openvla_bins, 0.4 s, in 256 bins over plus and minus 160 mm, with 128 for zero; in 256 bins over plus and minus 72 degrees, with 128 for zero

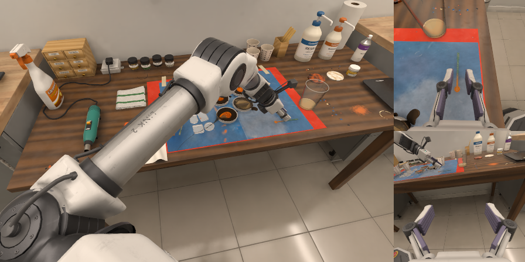R 587 226 542, -24 -58 78, 97 -10 23, 96. L 347 -66 815, 70 37 61, 17 75 -64, 24. Camera 1387, 0 -65 -76

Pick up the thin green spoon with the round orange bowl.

128 128 128 128 128 128 255 141 133 140 128 128 128 52
